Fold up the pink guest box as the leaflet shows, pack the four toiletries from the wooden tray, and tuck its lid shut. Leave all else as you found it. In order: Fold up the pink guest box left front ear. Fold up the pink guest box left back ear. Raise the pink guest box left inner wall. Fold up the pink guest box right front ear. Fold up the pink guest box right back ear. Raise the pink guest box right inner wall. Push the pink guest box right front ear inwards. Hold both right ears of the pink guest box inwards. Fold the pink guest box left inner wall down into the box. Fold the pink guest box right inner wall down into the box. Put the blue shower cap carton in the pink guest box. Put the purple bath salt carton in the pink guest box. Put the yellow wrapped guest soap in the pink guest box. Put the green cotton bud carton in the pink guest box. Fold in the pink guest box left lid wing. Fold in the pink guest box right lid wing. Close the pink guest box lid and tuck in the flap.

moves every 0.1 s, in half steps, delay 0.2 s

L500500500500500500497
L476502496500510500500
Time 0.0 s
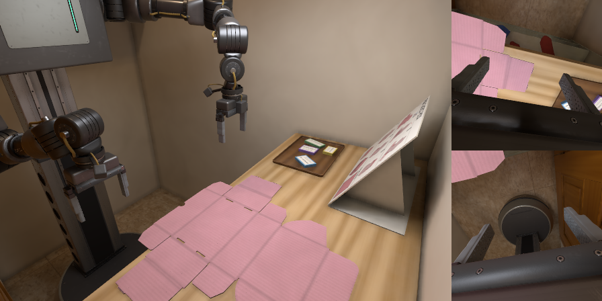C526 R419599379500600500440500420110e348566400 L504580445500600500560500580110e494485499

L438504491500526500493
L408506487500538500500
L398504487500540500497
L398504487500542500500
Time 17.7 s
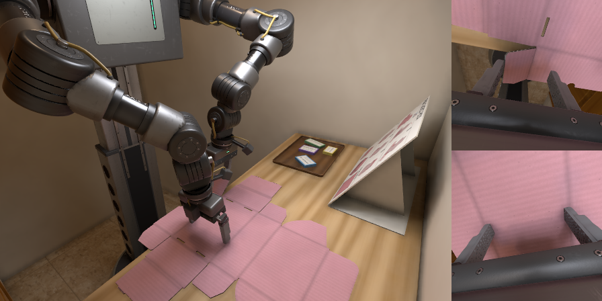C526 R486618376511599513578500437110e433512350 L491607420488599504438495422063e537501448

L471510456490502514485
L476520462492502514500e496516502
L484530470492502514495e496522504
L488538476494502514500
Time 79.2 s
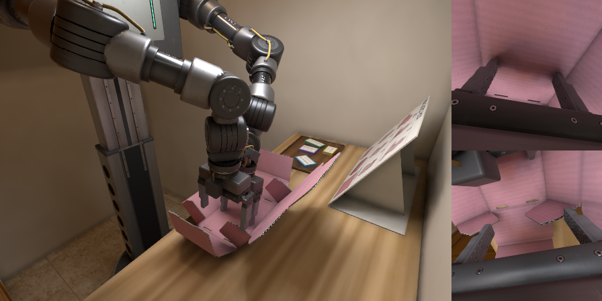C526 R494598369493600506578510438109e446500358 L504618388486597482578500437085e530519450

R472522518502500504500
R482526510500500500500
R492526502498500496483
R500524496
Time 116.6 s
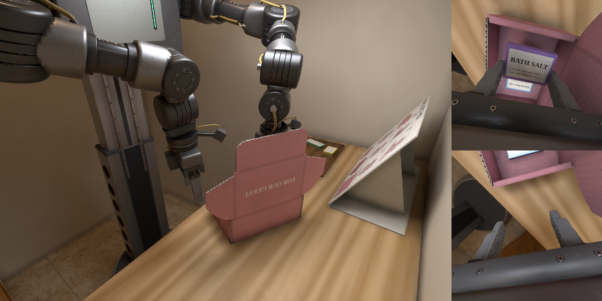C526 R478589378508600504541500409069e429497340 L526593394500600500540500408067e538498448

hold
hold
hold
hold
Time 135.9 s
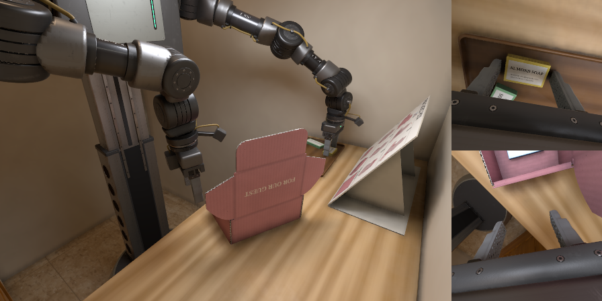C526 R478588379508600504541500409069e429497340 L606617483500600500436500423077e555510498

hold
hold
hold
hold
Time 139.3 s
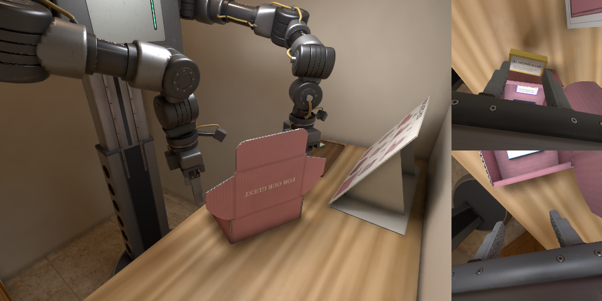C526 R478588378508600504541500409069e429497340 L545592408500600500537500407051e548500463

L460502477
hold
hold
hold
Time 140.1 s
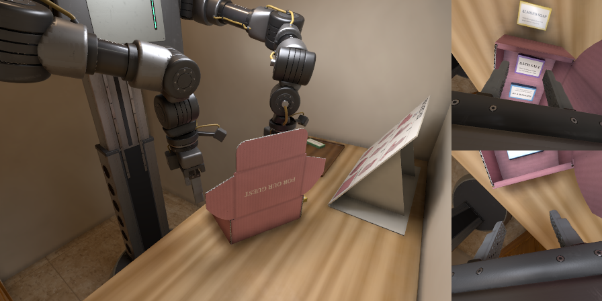C526 R478589378508600504541500409069e429497340 L535592402500600500540500408054e544501457

L572520535492496516500
L560532529492498514500
L548548523494498510500
L534556516496500508500
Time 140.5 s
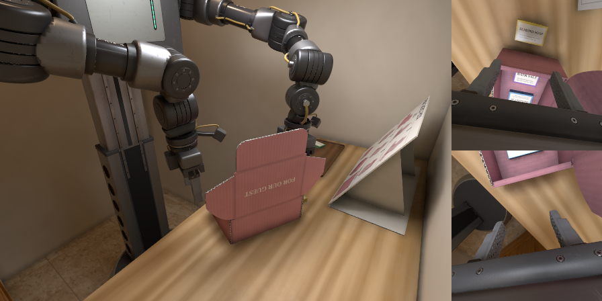C526 R478588379508600504541500409069e429497340 L547596408491600496541500409077e548503465

L518542508
hold
hold
hold
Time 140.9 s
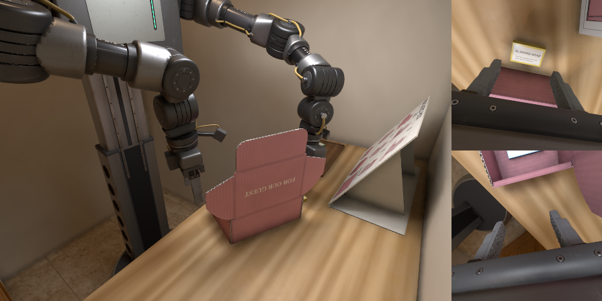C526 R478589378508600504541500409069e429497340 L552604410487599495541500409077e547507466

hold
L500532500500498500500
L500564500
L498570500500498500500
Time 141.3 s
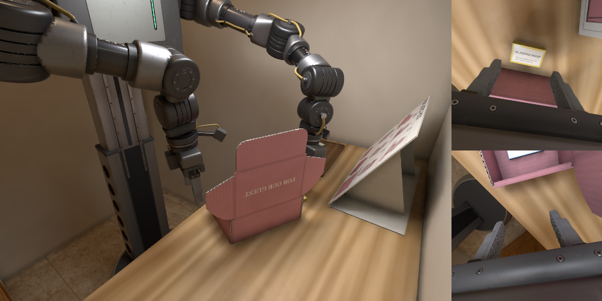C526 R478588379508600504541500409069e429497340 L552606410487599494541500409077e546508465

L500548498
L500530500
L500516502
L498506500
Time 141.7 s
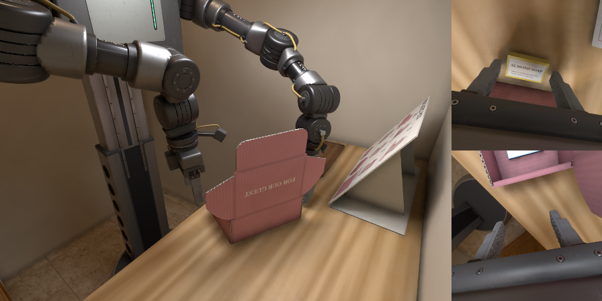C526 R478589378508600504541500409069e429497340 L552617410487599494542500409077e541515461

hold
hold
L500500500500500500477
hold
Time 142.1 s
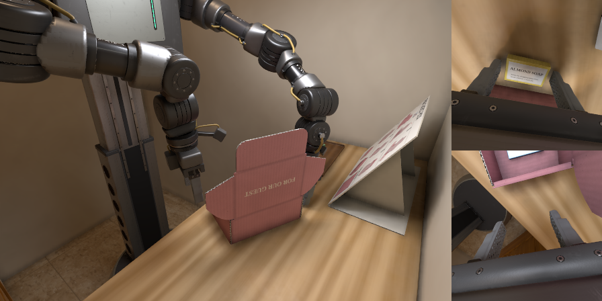C526 R478589378508600504541500409069e429497340 L552618410487599494542500409077e540515461

L500502502
hold
hold
L500502500
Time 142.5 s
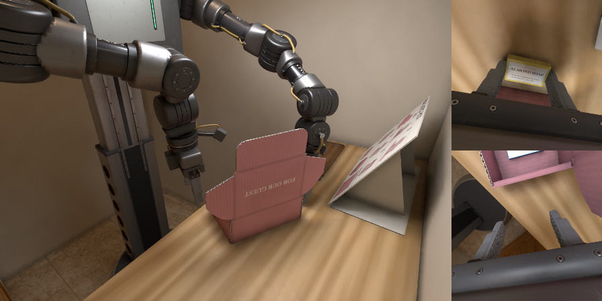C526 R478589378508600504541500409069e429497340 L552618410487599494542500409061e540515461

hold
L500502500500500500490
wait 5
L500460500
L500420500
L500396496
L490402496500502500500
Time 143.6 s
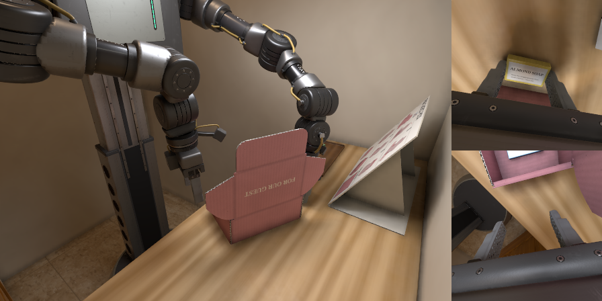C526 R478589378508600504541500409069e429497340 L552613410488599494542500409061e544511465

L472422486
L454444473e506468488
L431470461502502502500
L417486451
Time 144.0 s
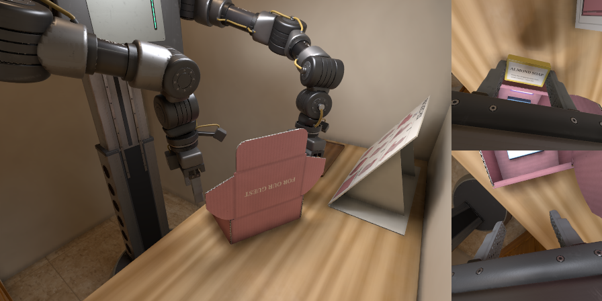C526 R478588379508600504541500409069e429497340 L548596408488599494542499409061e549503467

L409498449500502500500
L407498449
L407498451
L407498449
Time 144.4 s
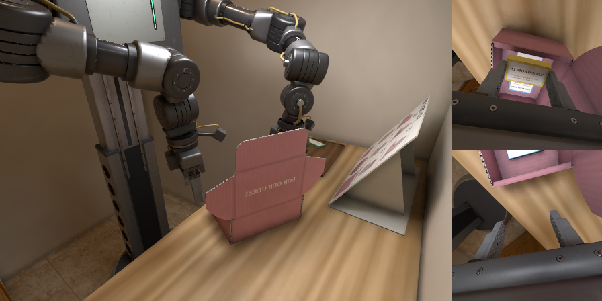C526 R478589378508600504541500409069e429497340 L532593399488599494541500409061e544504458

L407500449500502502500
L413498451
L444498469
L478498488
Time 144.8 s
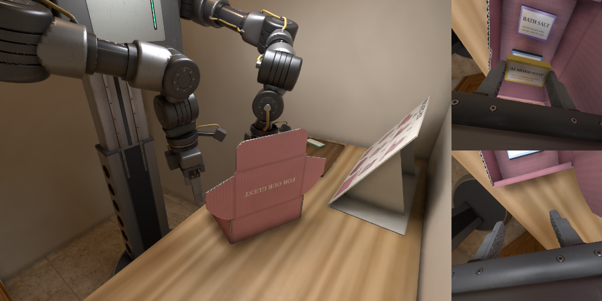C526 R478589378508600504541500409069e429497340 L513593389487599495540500408061e534506447

hold
hold
hold
hold
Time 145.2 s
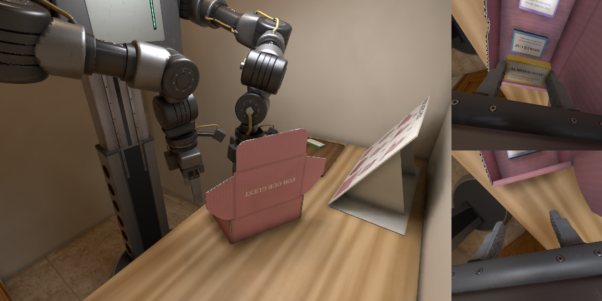C526 R478589378508600504541500409069e429497340 L508593386487599495540500408061e533506445

hold
L500500498
hold
hold
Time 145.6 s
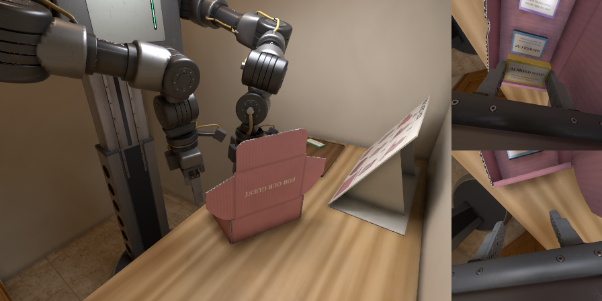C526 R478589378508600504541500409069e429497340 L508593386487599495540500408061e532506445

L500500500
hold
hold
L498534500500500498500
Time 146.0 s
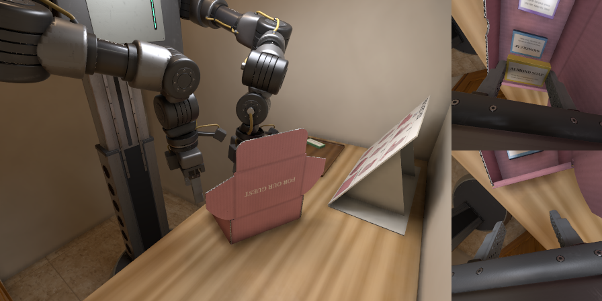C526 R478589378508600504541500409069e429497340 L508593386487599494540500408061e532506445

L498568502
L496588504
L498582502
L498564502
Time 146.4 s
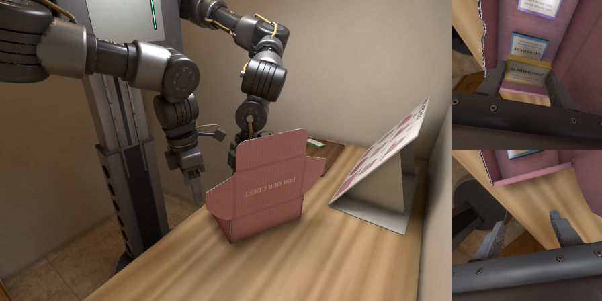C526 R478589379508600504541500409069e429497340 L508601386487599495540500408061e529512445

L500542502
L500520500
L500514500500500500510
hold
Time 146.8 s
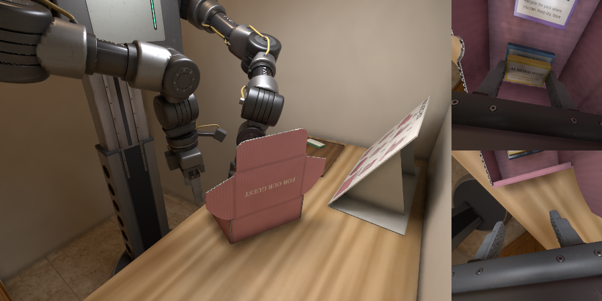C526 R478589378508600504541500409069e429497340 L508613387488599495540500408061e524517444

hold
hold
hold
hold
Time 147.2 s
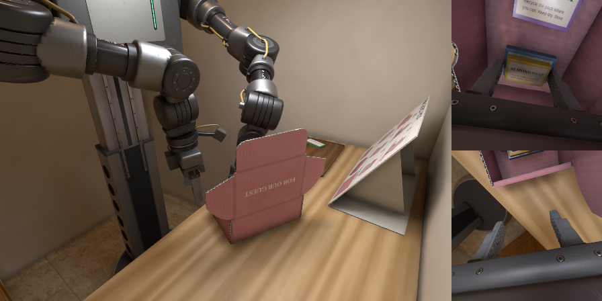C526 R478589378508600504541500409069e429497340 L508614387488599495540500408071e524518444

hold
hold
L500500502
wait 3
L502456500
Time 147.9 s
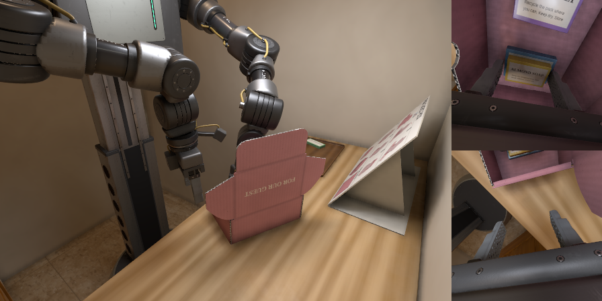C526 R478589378508600504541500409069e429497340 L508614387488599495540500408071e524518444

L504412502e544450511
L514394506e552438515
L522408516
L540430523
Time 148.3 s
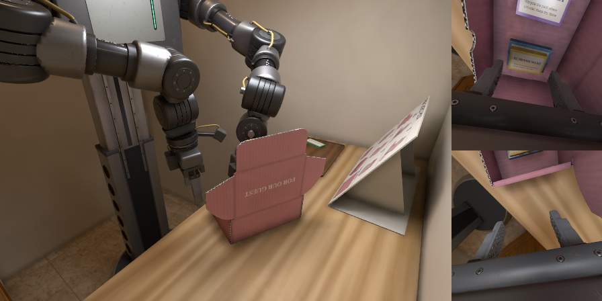C526 R478589378508600504541500409069e429497340 L509601387488599494540500408071e531510446

L558452533e548458535
L577476545500504500500e551462543
L589492553500508500500e549468553
L595500559500514502500
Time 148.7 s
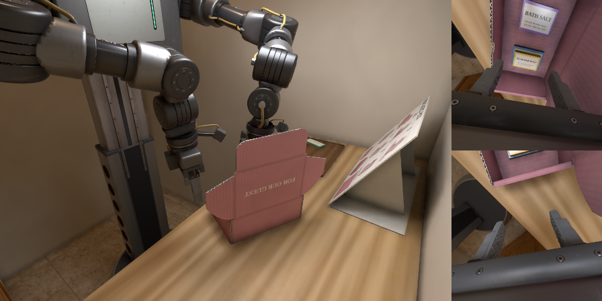C526 R478589378508600504541500409069e429497340 L520590393488599494539500408071e541502453

L597502561500520502497
L597502559500526500500
L597502557500532498500
L597502557500534498500
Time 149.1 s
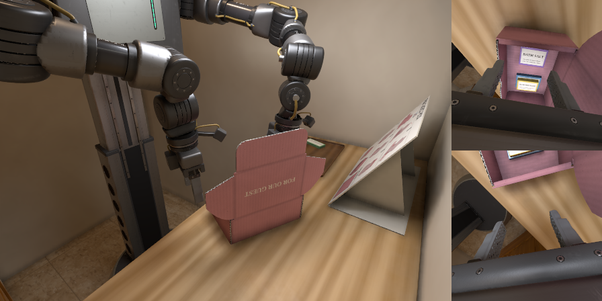C526 R478589379508600504541500409069e429497340 L539590405487599496526500404068e549498464

L597502559500534500500
L593502565500532500500
L583504571500532498496
L571504579500534498500
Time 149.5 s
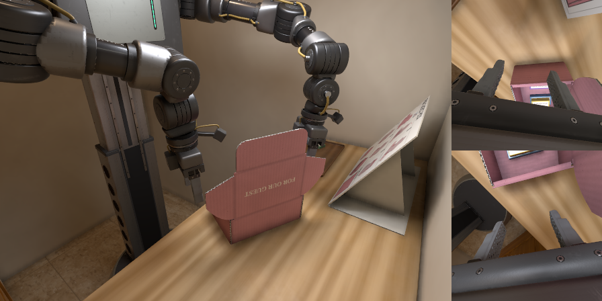C526 R478589378508600504541500409069e429497340 L559591417486599499503499400068e553495470

L559506587500534498494
L549508597500532500500
L541508605500532500500
L539508607500534500500e521482572
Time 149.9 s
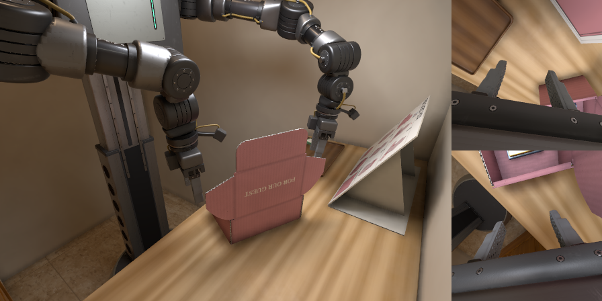C526 R478589378508600504541500409069e429497340 L572592434487599502480499402062e557493481

L537508608500534498497
L537508606500534498500
L537508608502532500500
L539510607502532500500
